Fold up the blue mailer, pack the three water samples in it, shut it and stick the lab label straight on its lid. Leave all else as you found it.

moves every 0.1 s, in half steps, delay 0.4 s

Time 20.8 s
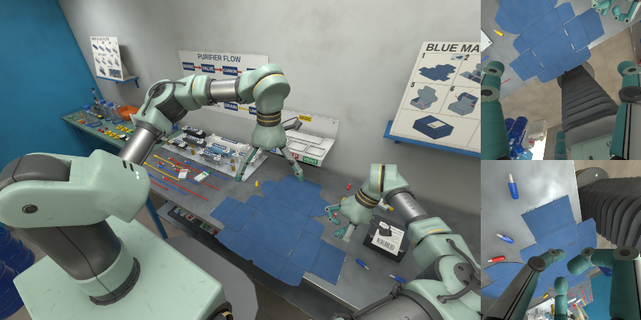C536 R565654358466594495407466490010t500500647i517509608m483510608e579599289 L511594373500600500582500442142t500596639i583452640m417452640e443546392

hold
hold
hold
hold
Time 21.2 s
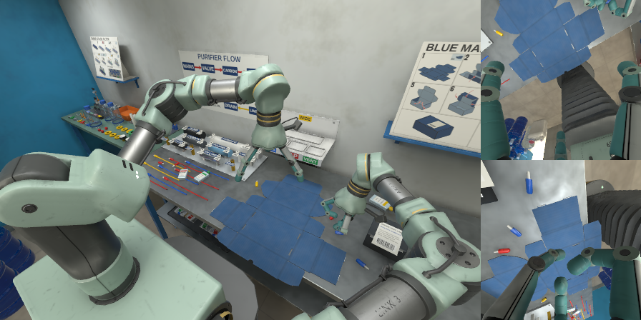C536 R566651363476597491405474484010t500500647i517509608m483510608e576593297 L511594373500600500582500442142t500596639i583452640m417452640e443546392

hold
R494496499
R492496498
hold
R493496497
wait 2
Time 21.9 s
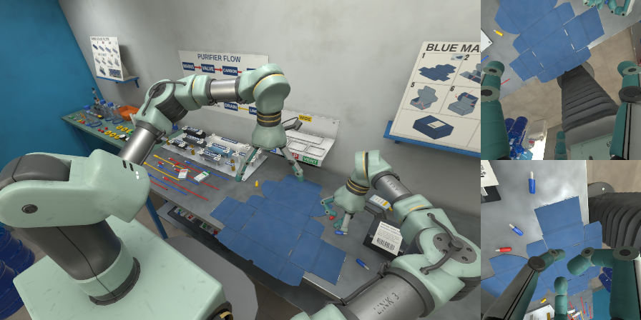C536 R566651364477597491405475483010t500500647i517509608m483510608e576592298 L511594373500600500582500442142t500596639i583452640m417452640e443546392

hold
L501542512500468500500
L504588524500436500500
L508628536500410500500
L511644541500398500500
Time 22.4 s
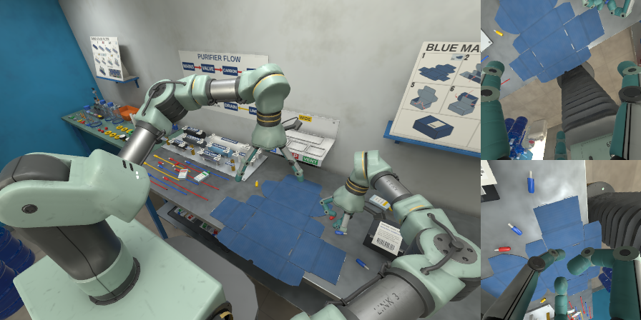C536 R565651363477597491405475483010t500500647i517509608m483510608e576592298 L511594373500600500582500442142t500596639i583452640m417452640e443546392

L511648541500396500500
L510650539502394499500
L509650538502394499500e509624530
L509650538502392499500
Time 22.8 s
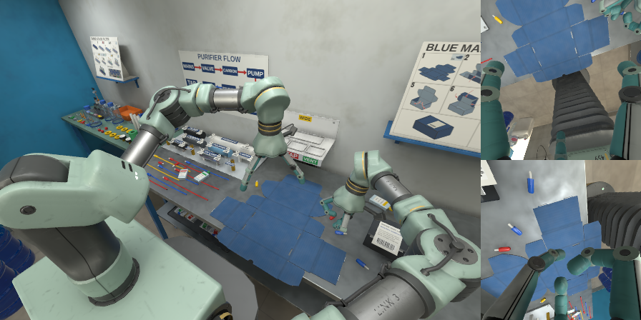C536 R565651363477597491405475483010t500500647i517509608m483510608e576592298 L512604376499600500593501464142t500596639i583452640m417452640e444553395

L510652539501392497500
R497496499 L508654540500396500500
L508660536502410499500
L505664528500428500500
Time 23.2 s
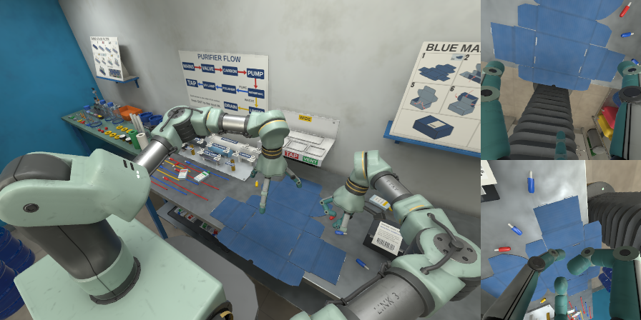C536 R565651364477597491405475483010t500500647i517509608m483510608e576592298 L514628382499600500598501519142t500596639i583452640m417452640e446570401

L501668516502452499500
L500662507
L497618502502488499500
L497568499
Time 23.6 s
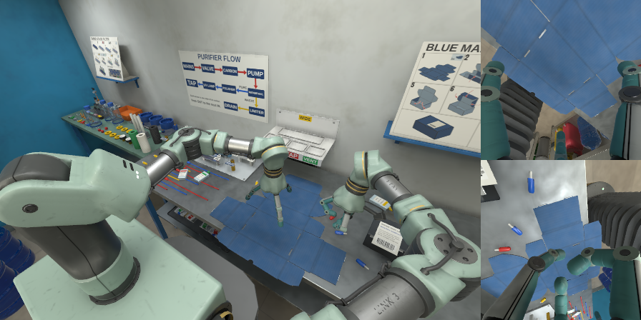C536 R565651364477597491405475483010t500500647i517509608m483510608e576592298 L516652389499600500573501568142t500596639i583452640m417452640e447589403

hold
hold
hold
hold
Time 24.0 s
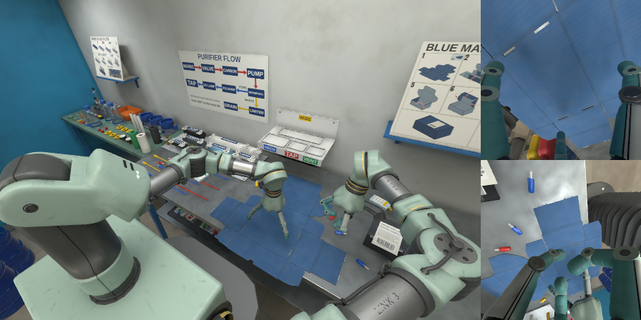C536 R565651364477597491405475483010t500500647i517509608m483510608e576591298 L517675391499600500558500582142t500596639i583452640m417452640e448607402

L497526499
L497552499
L497564499
L498556501
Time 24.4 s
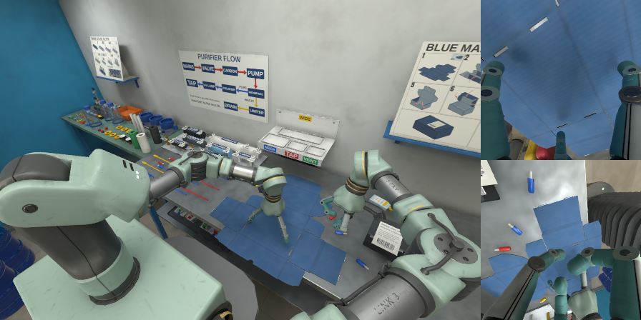C536 R565651363477597491405475483010t500500647i517509608m483510608e576591298 L517680391500600500557500582142t500596639i583452640m417452640e448609401

L497536499
hold
Li499501501m501502501
Li498502501
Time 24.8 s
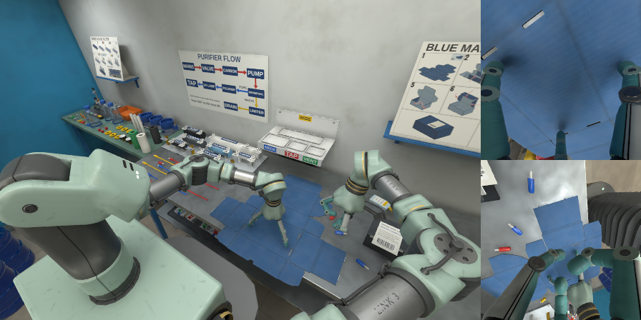C536 R565651363477597491405475483010t500500647i517509608m483510608e576591298 L517688391500600500557500582142t500596639i583452640m417452640e448613400

Li497503502m501503501
Li496503503m502504502
Li495504504m502505503
L488512489i494504505
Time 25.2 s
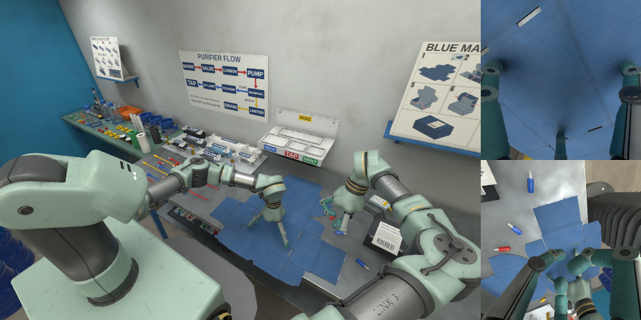C536 R565650363477597491405476483010t500500647i517509608m483510608e576591298 L517689391500600500557500582142t500596639i584451639m417451639e448615399

L482512478
L476514468e484522501
L471514462i499497500m501496500
L473514468i498493498m502492498
L480514478t500499501i496490498m504489498
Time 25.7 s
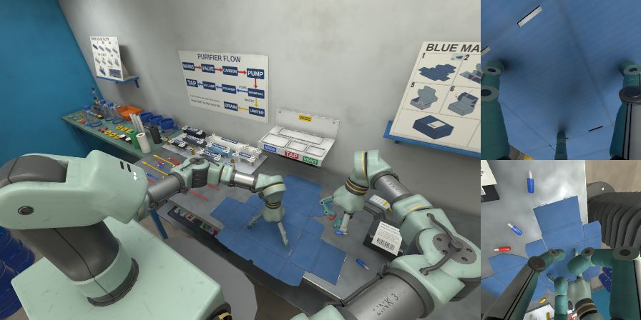C536 R565651363477597491405475483010t500500647i517509608m483510608e576592298 L517689390500600500557500582142t500597638i584453640m416453640e448615399

Lt500499501i496489497m505490498
Li494493499m508493500
Li493499503m509500504
hold
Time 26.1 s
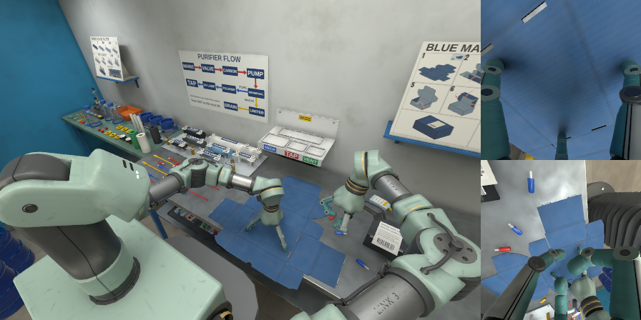C536 R565651364477597491405475483010t500500647i517509608m483510608e576592298 L514689387500600500557500582142t500597638i585453639m414453639e446616400

L491508494
L489508491
L485510486
L483510483
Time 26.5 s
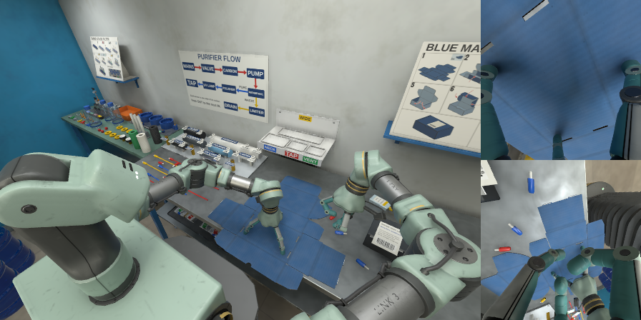C536 R565651363477597491405475483010t500500647i517509608m483510608e576591298 L514690386500600501557499582142t500599637i583444636m417444636e445617400

L482508481
L484490484
R497502499 L486470490499498498500
R497526507 L484458499499490491500i501509504m498509503
R499556516499500498500 L481450508496482481500i504511502m495511502
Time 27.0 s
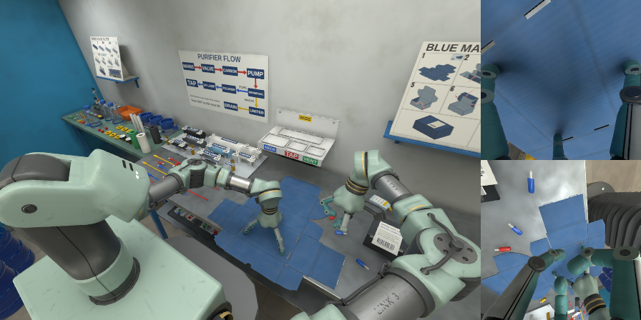C536 R565651363477597491405475483010t500500647i517509608m483510608e576591298 L513690385500600500557500582142t500599637i583445637m418445637e445617400

R499578523 L477452516493474473500i504507501m494507500
R498588526 L475456520490470471500i501501500m499500500
R499566520 L480468516491478477500
Li500498499m501498499
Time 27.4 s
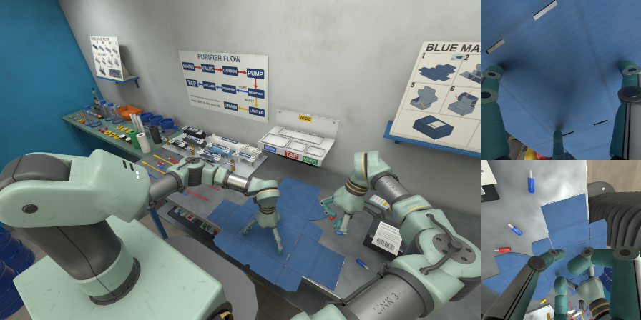C536 R565652364477597491405475483010t500500647i517509608m483510608e576592298 L511687383501600500556500583142t500597639i579447639m422448640e443616402

L494490502498494494500t500501500
L498494497
hold
R496498498
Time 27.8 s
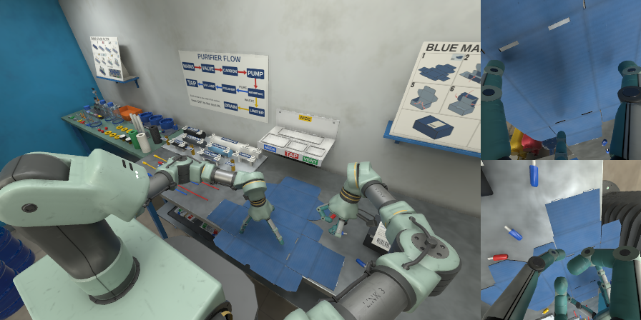C536 R565664367477597490405476483010t500500647i517509608m483510608e573599303 L508681386515599497543496590142t500596639i584453640m416453640e432617406

hold
hold
hold
R499526506 L491486504496492491500
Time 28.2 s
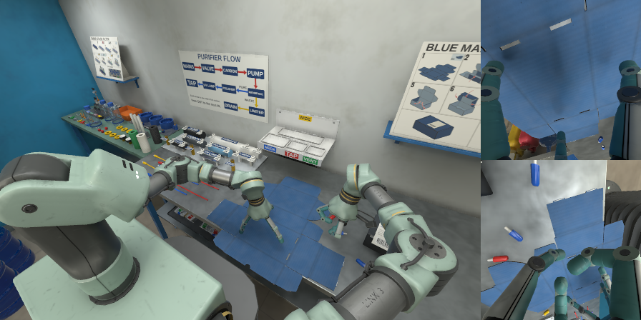C536 R566666368477597490404476483010t500500647i517509608m483510608e572600304 L508680386518598497541496591142t500597639i583452639m417453639e430617407

R499550513 L487478509493484483500
R499550513 L485478510493484483500
R497532509
hold
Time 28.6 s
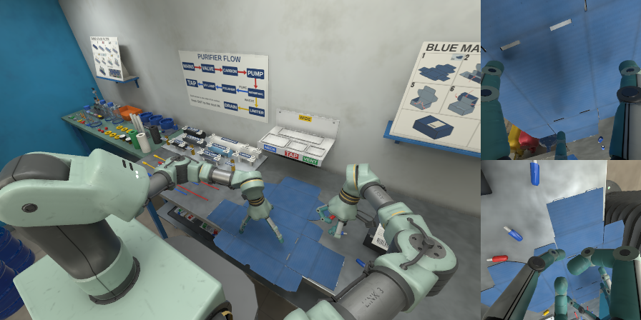C536 R565666368477597490404476483010t500500647i517509608m483510608e572600303 L508680386518598496541496591142t500597639i583452639m417453639e430617407

hold
L499496498
hold
hold
